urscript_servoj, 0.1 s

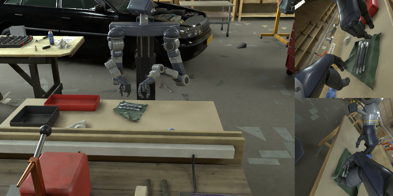R joints -27 -1 31 129 36 -103 -69, 344 -124 879, 25 -6 -97, 23 97 0, 15, tips 15 26 125, 15 68 125, 6 43 74, -10 40 66, -22 39 60. L joints 71 16 -108 124 1 -60 -14, 429 25 906, 53 5 -84, -55 78 -30, 27, tips 15 -26 124, 24 -68 125, 6 -68 125, -10 -41 66, -21 -39 60. Torso joints 563. Base. Camera 2229 151 1744, -90 -5 -43, -6 100 -1
servoj([-0.4738, -0.0230, 0.5444, 2.2506, 0.6219, -1.8004, -1.2112]) # right
rq_move(215) # right
set_thumb([0.015, 0.026, 0.125]) # right
set_index([0.015, 0.068, 0.125]) # right
set_middle([0.006, 0.043, 0.074]) # right
set_ring([-0.010, 0.040, 0.066]) # right
set_little([-0.022, 0.039, 0.060]) # right
servoj([1.2460, 0.2761, -1.8881, 2.1665, 0.0131, -1.0393, -0.2495]) # left
rq_move(182) # left
set_thumb([0.015, -0.026, 0.124]) # left
set_index([0.024, -0.068, 0.125]) # left
set_middle([0.006, -0.068, 0.125]) # left
set_ring([-0.010, -0.041, 0.066]) # left
set_little([-0.021, -0.039, 0.060]) # left
set_torso([0.563])
set_base([0.000, 0.000, 0.0000])

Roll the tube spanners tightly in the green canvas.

servoj([-0.4736, -0.0207, 0.5447, 2.2516, 0.6212, -1.8038, -1.2105]) # right
rq_move(216) # right
set_index([0.015, 0.067, 0.126]) # right
set_ring([-0.010, 0.040, 0.065]) # right
set_little([-0.021, 0.039, 0.060]) # right
servoj([1.1928, 0.3900, -1.8817, 2.1976, 0.0744, -1.0359, -0.2167]) # left
set_thumb([0.015, -0.025, 0.124]) # left
set_index([0.024, -0.068, 0.126]) # left
set_middle([0.006, -0.069, 0.125]) # left
